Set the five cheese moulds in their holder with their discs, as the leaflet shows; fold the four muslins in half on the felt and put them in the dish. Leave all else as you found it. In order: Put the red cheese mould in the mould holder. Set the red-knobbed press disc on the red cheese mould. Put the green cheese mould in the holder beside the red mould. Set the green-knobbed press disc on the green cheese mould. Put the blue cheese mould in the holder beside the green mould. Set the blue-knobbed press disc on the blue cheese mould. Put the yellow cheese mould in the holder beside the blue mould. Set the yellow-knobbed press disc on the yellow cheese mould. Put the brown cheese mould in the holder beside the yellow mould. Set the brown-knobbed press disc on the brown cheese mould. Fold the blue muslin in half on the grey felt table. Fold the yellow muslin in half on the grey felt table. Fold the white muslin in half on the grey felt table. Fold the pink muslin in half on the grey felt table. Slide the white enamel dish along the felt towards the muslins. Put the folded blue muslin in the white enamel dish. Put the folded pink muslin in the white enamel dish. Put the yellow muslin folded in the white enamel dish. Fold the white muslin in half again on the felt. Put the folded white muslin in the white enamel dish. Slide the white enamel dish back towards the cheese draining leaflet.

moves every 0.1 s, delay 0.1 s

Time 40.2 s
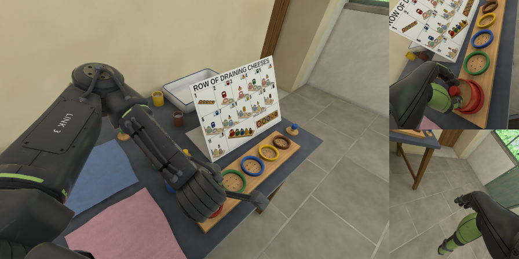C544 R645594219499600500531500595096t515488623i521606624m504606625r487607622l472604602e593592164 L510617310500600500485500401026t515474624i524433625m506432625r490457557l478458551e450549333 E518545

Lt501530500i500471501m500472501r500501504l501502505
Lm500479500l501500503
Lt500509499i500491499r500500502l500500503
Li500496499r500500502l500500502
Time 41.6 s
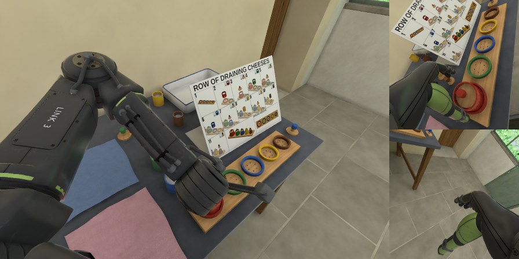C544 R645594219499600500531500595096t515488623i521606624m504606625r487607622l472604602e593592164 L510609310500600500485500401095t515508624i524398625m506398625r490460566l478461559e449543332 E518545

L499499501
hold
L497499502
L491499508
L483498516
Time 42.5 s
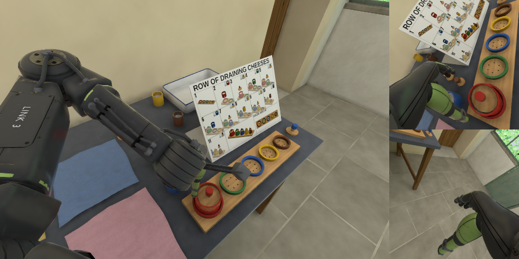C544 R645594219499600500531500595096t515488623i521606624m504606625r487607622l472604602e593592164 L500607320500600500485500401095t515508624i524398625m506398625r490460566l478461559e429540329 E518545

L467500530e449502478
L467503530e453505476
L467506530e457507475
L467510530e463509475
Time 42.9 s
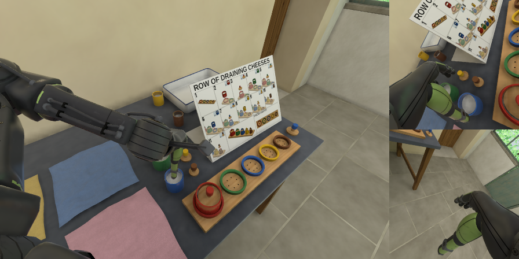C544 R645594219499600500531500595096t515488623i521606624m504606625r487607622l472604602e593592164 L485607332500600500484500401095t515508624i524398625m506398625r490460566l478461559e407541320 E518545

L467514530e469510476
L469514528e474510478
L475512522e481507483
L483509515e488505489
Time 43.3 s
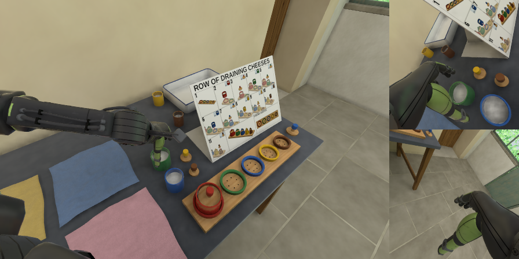C544 R645594219499600500531500595096t515488623i521606624m504606625r487607622l472604602e593592164 L472613345500600500484500401095t515508624i524398625m506398625r490460566l478461559e394546310 E518545

L492505507e494501495
hold
hold
hold
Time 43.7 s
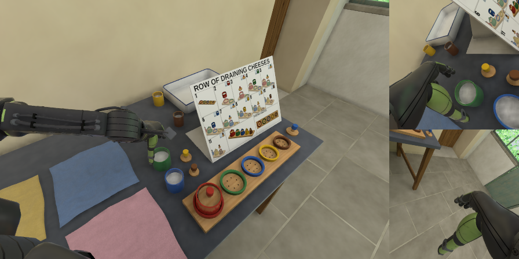C544 R645594219499600500531500595096t515488623i521606624m504606625r487607622l472604602e593592164 L467616349500600500484500401095t515508624i524398625m506398625r490460566l478461559e391547307 E518545

L501504502
L502509502
L503515502
L503519502
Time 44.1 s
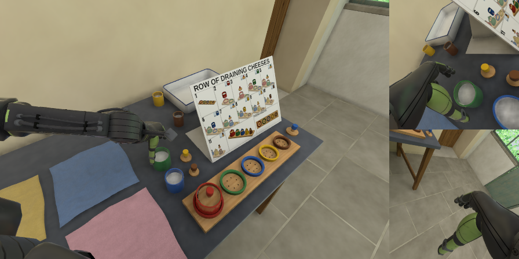C544 R645594219499600500531500595096t515488623i521606624m504606625r487607622l472604602e593592164 L468617349500600500485500401095t515508624i524398625m506398625r490460566l478461559e392547308 E518545

L501521502
L500521501
L499516500
L499511500
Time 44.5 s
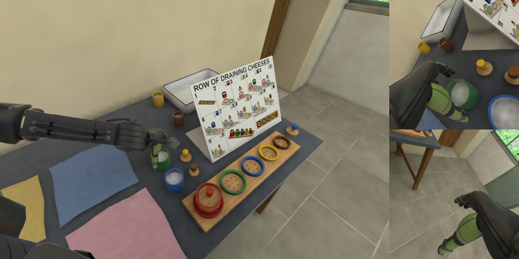C544 R645594219499600500531500595096t515488623i521606624m504606625r487607622l472604602e593592164 L468626350500600500485500401095t515508624i524398625m506398625r490460566l478461559e394551310 E518545

L500506500
L500502500500501499500
hold
L499499501500500500500
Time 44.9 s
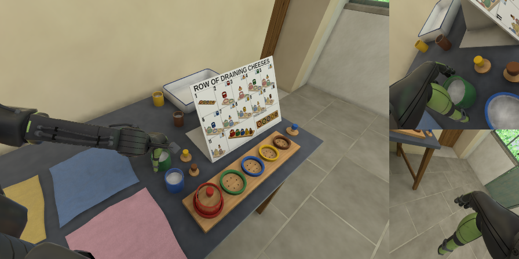C544 R645594219499600500531500595096t515488623i521606624m504606625r487607622l472604602e593592164 L468629349500600500484500401095t515508624i524398625m506398625r490460566l478461559e394552311 E518545

Lt500493500i500507500m500506500
Lt500487500i500513500m500512500
Lt500488500m500512500
Lt500496500i500501500m500502500
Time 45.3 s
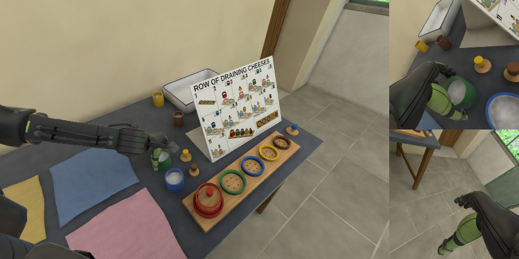C544 R645594219499600500531500595096t515488623i521606624m504606625r487607622l472604602e593592164 L468629350500600500484500401082t515502625i524406626m506404625r490460566l478461559e394552311 E518545

L500500500t500494500i500503500m500504500
Lt500496500i500504500m500505500
Lt500495500i500503500m500503500
Lt501491500i499503500m500503500r500500497l501499498
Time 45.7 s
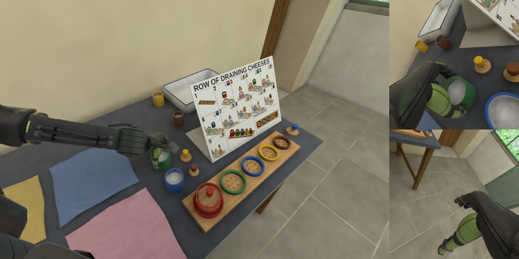C544 R645594219499600500531500595096t515488623i521606624m504606625r487607622l472604602e593592164 L468629349500600500484500401068t515494624i524412625m506411625r490460566l478461559e394552311 E518545

Lt501486500i499504501m500504500
Li499505500r500500497l501499497
Lt500487499i500508500m500507499r500500497
Lt500489499l500500498
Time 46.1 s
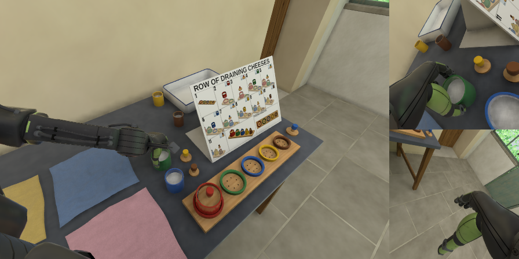C544 R645594219499600500531500595096t515488623i521606624m504606625r487607622l472604602e593592164 L468629349500600500484500401063t515490625i523413626m506412625r490460563l479460557e394552311 E518545

Lt500490499i500506500r500500497l500500498
Lt500491500i500504500m500504500l500500498
Lt500493500i500503500m500503500r500499497l500499498
Lt500495500i500502500m500502500l500499498
L499500501t501496500
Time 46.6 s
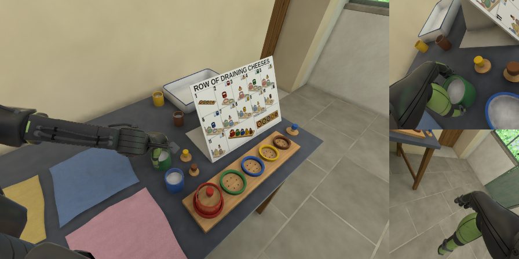C544 R645594219499600500531500595096t515488623i521606624m504606625r487607622l472604602e593592164 L468629350500600500484500401063t515491625i524413626m506413625r490460559l478460554e394552311 E518545

Lr500499500l501500500
Lt501494500r500499501
L500500501
Lt500493500i499503500m500503500r500499500
L500494501
L500484501
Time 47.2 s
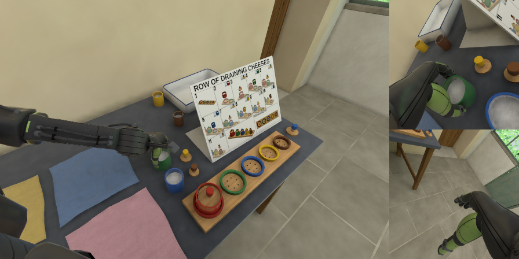C544 R645594219499600500531500595096t515488623i521606624m504606625r487607622l472604602e593592164 L468629350500600500484500401064t515492625i524413626m506413625r490458559l479459553e394552311 E518545

L500472500e496487495
L499463500
L506461497
L518464492
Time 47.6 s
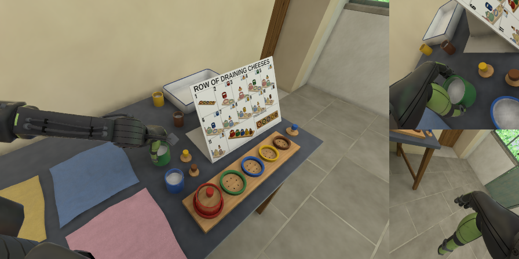C544 R645594219499600500531500595096t515488623i521606624m504606625r487607622l472604602e593592164 L468619350500600500484500401063t515491625i523413626m506413625r490458559l479459553e392548308 E518545

L530471487
L538480485e534485526
L542489484e540486528
L542495486e545490527
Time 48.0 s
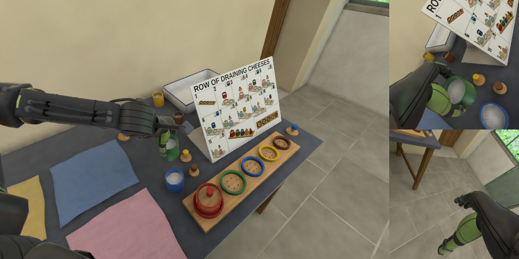C544 R645594219499600500531500595096t515488623i521606624m504606625r487607622l472604602e593592164 L480607345500600500484500401063t515491625i523413626m506413625r490458559l479459553e401543315 E518545

L542499488e547494525
L543500489e551497522
L544501489e552499519
L544501489e551500515
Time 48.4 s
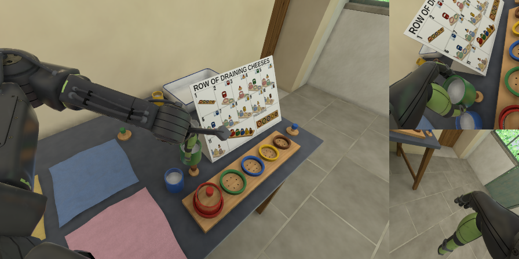C544 R645594219499600500531500595096t515488623i521606624m504606625r487607622l472604602e593592164 L499605339500600500484500401063t515491625i523413626m506413625r490458559l479459553e421539326 E518545

L542501489e548502511
L539503487e546503507
L536507486e544506504
L533516485e543511502
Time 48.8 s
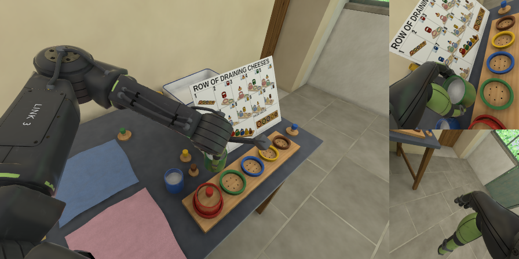C544 R645594219499600500531500595096t515488623i521606624m504606625r487607622l472604602e592592164 L517607334500600500484500401063t515491625i523413626m506413625r490458559l479459553e442540331 E518545

L528521486e538514500
L520520489
L511513493
hold
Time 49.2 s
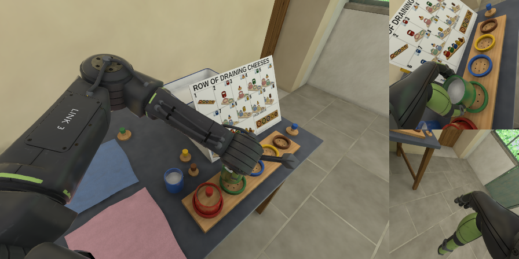C544 R645594219499600500531500595096t515488623i521606624m504606625r487607622l472604602e592592164 L530615328500600500484500401063t515491625i523413626m506413626r490458559l479459553e457545332 E518545

L499499500
hold
L499499500
L500500499
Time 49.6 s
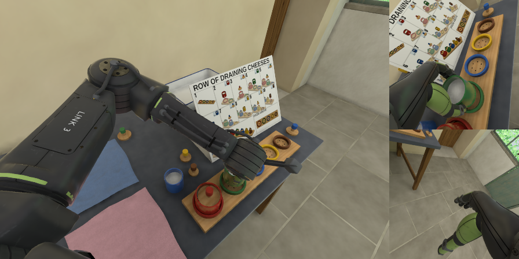C544 R645594219499600500531500595096t515488623i521606624m504606625r487607622l472604602e593592164 L531616327500600500484500401063t515491625i523413626m506413625r490458559l479459553e459546332 E518545

L500501499
L499503499
L498506498
L499508498
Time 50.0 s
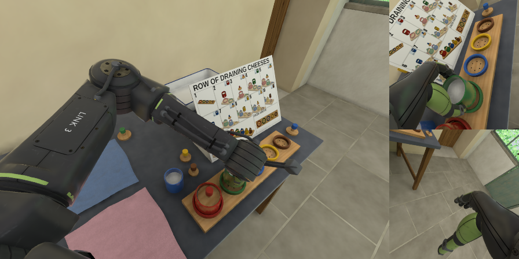C544 R645594219499600500531500595096t515488623i521606624m504606625r487607622l472604602e593592164 L531617327500600500484500401063t515491625i523413626m506413626r490458559l479459553e459547332 E518545

L499508500
L499507501
L499507500
L499507499
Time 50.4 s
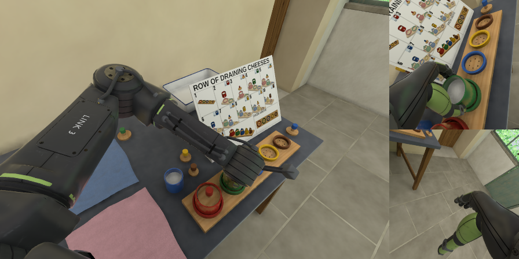C544 R645594219499600500531500595096t515488623i521606624m504606625r487607622l472604602e593592164 L531621327500600500484500401063t515491625i523413626m506413625r490458559l479459553e460549332 E518545

L499505500
L499503500
hold
hold
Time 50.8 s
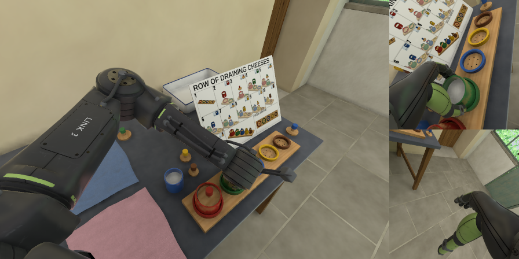C544 R645594219499600500531500595096t515488623i521606624m504606625r487607622l472604602e593592164 L531624327500600500484500401063t515491625i523413626m506413625r490458559l479459553e460551332 E518545

Lt499495500i501502500
Lt500498500i500501500m500501500
Lt500501500i500499500m500499500
Lt500503500i499497500m500496500
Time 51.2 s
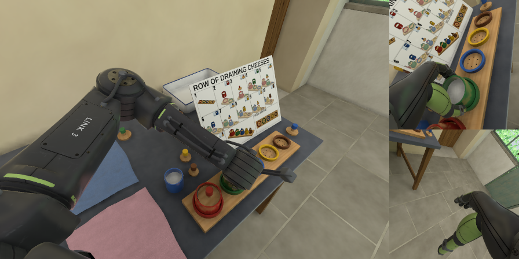C544 R645594219499600500531500595096t515488623i521606624m504606625r487607622l472604602e593592164 L531624327500600500484500401065t515492625i524413625m506412625r490458559l479459553e460551332 E518545

Lt500505500i500494500m500494500
Lt500511500i500491500m500492500r500500502l500501502
Lt501509500i500494500r499500503l500500503
Lt501505500r500502506l500500503
Ll500500503
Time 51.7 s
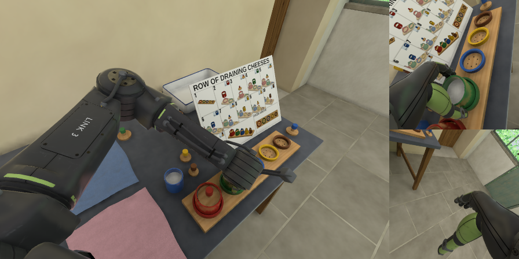C544 R645594219499600500531500595096t515488623i521606624m504606625r487607622l472604602e593592164 L531624327500600500484500401083t515502625i524404626m506404626r490458560l479460555e460551332 E518545

hold
Lr500500502
Ll500501501
L499497500
L499486500
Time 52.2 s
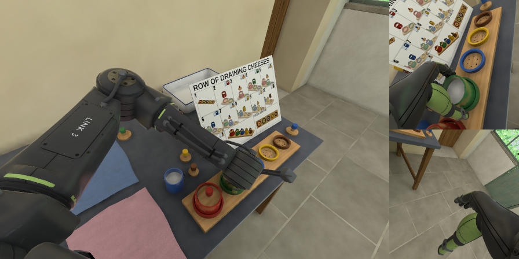C544 R645594219499600500531500595096t515488623i521606624m504606625r487607622l472604602e593592164 L531624327500600500484500401084t515503625i523404626m506404625r490460566l478460558e460551332 E518545

L499474500l501500501e498482500
L499469500e499478499
L499470500
L499481500
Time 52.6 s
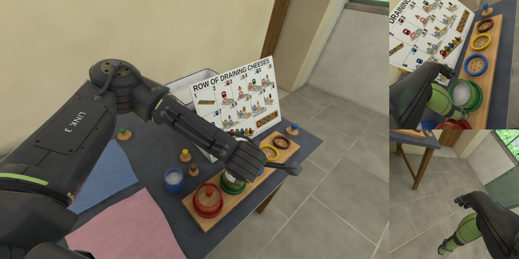C544 R645594219499600500531500595096t515488623i521606624m504606625r487607622l472604602e592592164 L531615327500600500484500401084t515503625i523404626m506404625r490460566l479460559e459545332 E518545

hold
hold
hold
L490496501t500489500i500511500m500512500
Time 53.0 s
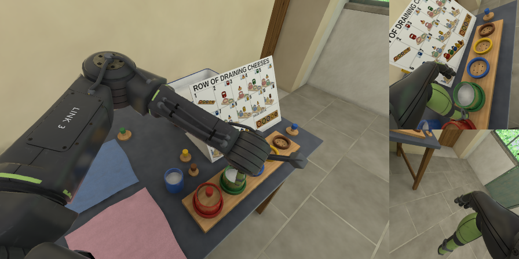C544 R645594219499600500531500595096t515488623i521606624m504606625r487607622l472604602e592592164 L531611327500600500484500401084t515503625i523404626m506404625r490460566l479460559e459543332 E518545

L479492502
L467489504t500490500i500510500m500512500
L459489506t500491500e459490499
L457491510t499498500i500504500m500505500e455491496
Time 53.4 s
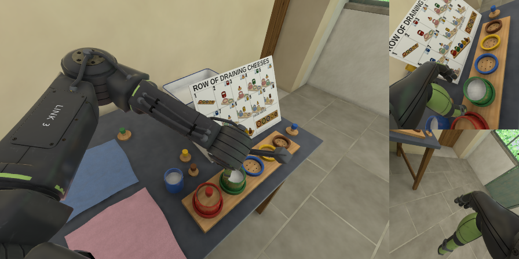C544 R645594219499600500531500595096t515488623i521606624m504606625r487607622l472604602e592592164 L521607328501600500484500401061t516492625i523415626m506416626r490460566l479460559e450541332 E518545

L459495515t500498500i500504500e455495493
L460498518t500498500i500504500
L460499521
L460500522t500497500
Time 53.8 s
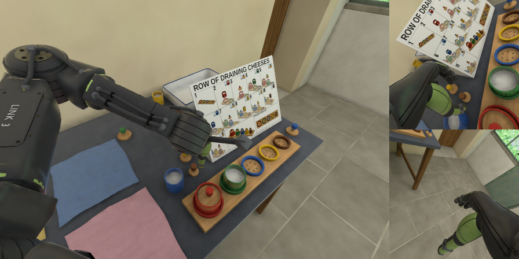C544 R645594219499600500531500595096t515488623i521606624m504606625r487607622l472604602e593592164 L503605334501600500484500401053t515488625i523420626m506420626r490460566l479460559e429539329 E518545

L460501522t500497499i500502499m500503499e454501481
L460501522t500501500i500501500m500501500
L460501522t500500499
L459502523i500499500m500499500
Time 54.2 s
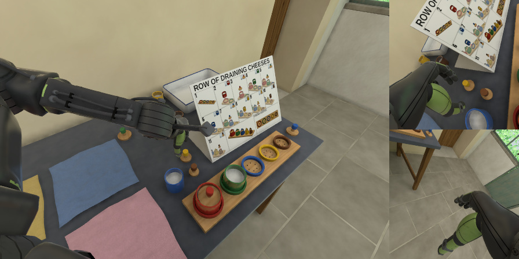C544 R645594219499600500531500595096t515488623i521606624m504606625r487607622l472604602e593592164 L486606344500600500484500401050t515486625i523422625m506422625r490460566l479460559e409540321 E518545

L459502523t500499500
L458502523
L459502523e472504473
L460503523
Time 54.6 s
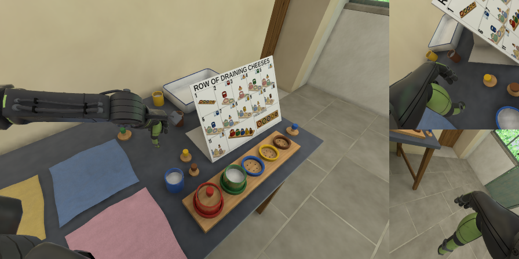C544 R645594219499600500531500595096t515488623i521606624m504606625r487607622l472604602e593592164 L468607354500600500484500401050t515486624i523421625m506421625r490460566l479460559e393544309 E518545

L461503523
L460504523
L461503523
L462505523
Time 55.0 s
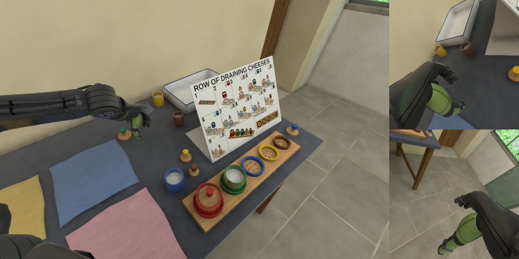C544 R645594219499600500531500595096t515488623i521606624m504606625r487607622l472604602e593592164 L451609363500600500484500401050t515485624i523421625m506421625r490460566l479460559e384547299 E518545

L463507523
L464510525
L466513526
L467517527
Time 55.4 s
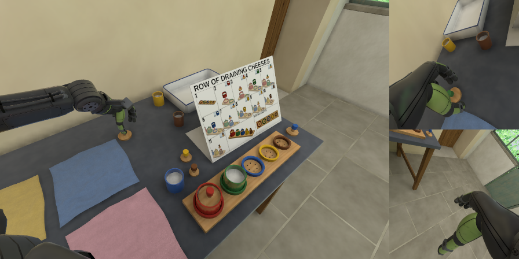C544 R646594219499600500531500595096t515488623i521606624m504606625r487607622l472604602e593592164 L435613374500600499484499401050t515485624i523421625m506421625r490460566l479460559e381549294 E518545

L469518527
Re500501500 L475515522e505498508
L483511516
L491504509
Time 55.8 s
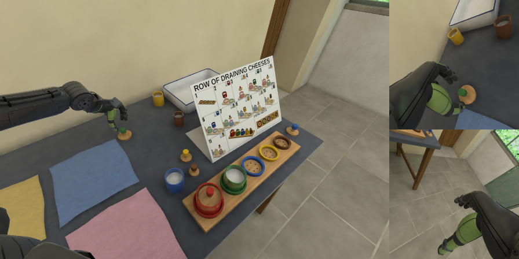C544 R646594219499600500531500595096t515488623i521606624m504606625r487607622l472604602e593592164 L423620383500600499484499401050t515485624i523421625m506421625r490460566l479460559e383549296 E518545

hold
L500499500501500500500
hold
hold
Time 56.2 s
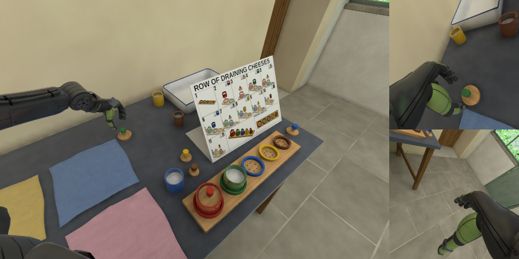C544 R646594219499600500531500595096t515488623i521606624m504606625r487607622l472604602e593592164 L421620385500600500484500401050t515485624i523421625m506421625r490460566l479460559e383549297 E518545

L501500500
hold
L501502500
L502505500
L503509500
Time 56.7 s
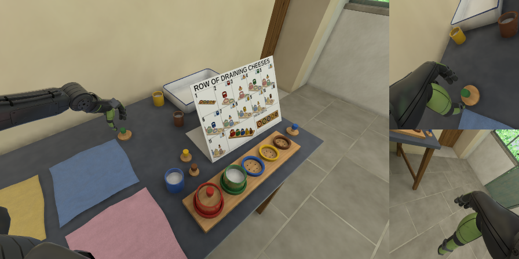C544 R646594219499600500531500595096t515488623i521606624m504606625r487607622l472604602e593592164 L422621385500600500484500401050t515485624i523421625m506421625r490460566l479460559e383549297 E518545

L503514501
L502516501
L501517500
L500515500
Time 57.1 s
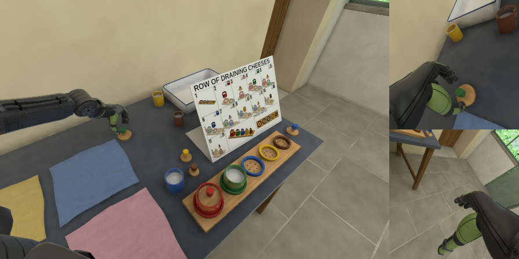C544 R646594219499600500531500595096t515488623i521606624m504606625r487607622l472604602e593592164 L423627385500600500484500401050t515485624i523421625m506421625r490460566l479460559e384550299 E518545

L500512500
L500507500
hold
hold
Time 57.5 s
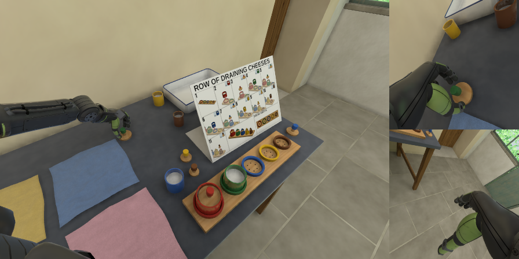C544 R646594219499600500531500595096t515488623i521606624m504606625r487607622l472604602e593592164 L423632385500600500484500401050t515485624i523421625m506421625r490460566l479460559e385551300 E518545

hold
Lt500488500i500512500m500512500
hold
Lt500488500i500512500m500512500
Lt500495500i500504500m500501500
Lt500496499i500502500m500502500r500500499
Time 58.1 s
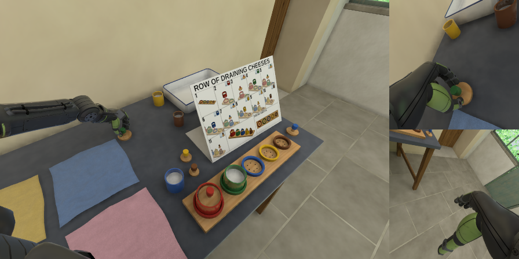C544 R646594219499600500531500595096t515488623i521606624m504606625r487607622l472604602e593592164 L423632385500600500484500401027t515474625i523432625m506432625r490460566l479460559e385551300 E518545

Lt500497500i500504500m500505500r499500500
Lt500496500i500505500m500505500
Lt500499500i500502500m500502500
Lt500496499i500501499m500501499
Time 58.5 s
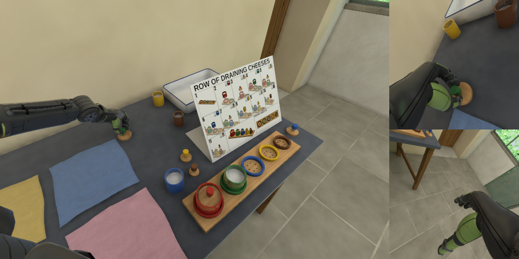C544 R646594219499600500531500595096t515488623i521606624m504606625r487607622l472604602e593592164 L423632385500600500484500401018t515470624i523437625m506437625r490460566l479460559e385551300 E518545

Lt500492498i500503499m500503499r501500497l500500498
Lt500489497i499505499m500505498
Lt500491497i499505499l501500497
Lt501491497i499506498m500506498r500500497
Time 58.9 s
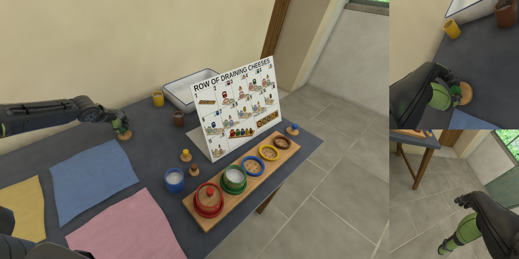C544 R646594219499600500531500595096t515488623i521606624m504606625r487607622l472604602e593592164 L423632385500600500484500401016t515468624i524438625m506437625r490460564l479460558e385551300 E518545

Ll501499498
Lr500500497l500500498
Lt500490497r500500497l500500498
hold
